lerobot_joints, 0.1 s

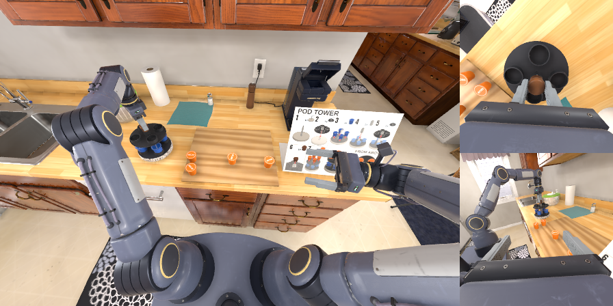R joints 33 0 -6 119 54 92 52, 332 -217 1163, 26 95 -18, 96 -28 -7, 110. L joints 10 40 -17 47 -8 86 114, 564 447 1078, 0 0 -100, 69 73 0, 34. Torso joints 539. Base. Camera 49 6 1547, 63 5 -77, 8 -100 0
{"right_j1.pos": 33.3, "right_j2.pos": 0.4, "right_j3.pos": -6.1, "right_j4.pos": 119.0, "right_j5.pos": 53.9, "right_j6.pos": 92.3, "right_j7.pos": 52.2, "right_grip.pos": 100, "left_j1.pos": 10.2, "left_j2.pos": 40.0, "left_j3.pos": -17.0, "left_j4.pos": 46.6, "left_j5.pos": -7.7, "left_j6.pos": 86.5, "left_j7.pos": 114.1, "left_grip.pos": 31, "t1.pos": 538.6, "forward.pos": 0.0, "left.pos": 0.0, "turn_left.pos": 0.0}

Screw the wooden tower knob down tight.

{"right_j1.pos": 33.3, "right_j2.pos": 0.4, "right_j3.pos": -6.1, "right_j4.pos": 119.0, "right_j5.pos": 53.9, "right_j6.pos": 92.3, "right_j7.pos": 52.2, "right_grip.pos": 100, "left_j1.pos": 12.1, "left_j2.pos": 39.8, "left_j3.pos": -12.5, "left_j4.pos": 46.4, "left_j5.pos": -10.6, "left_j6.pos": 86.8, "left_j7.pos": 88.3, "left_grip.pos": 26, "t1.pos": 538.6, "forward.pos": 0.0, "left.pos": 0.0, "turn_left.pos": 0.0}
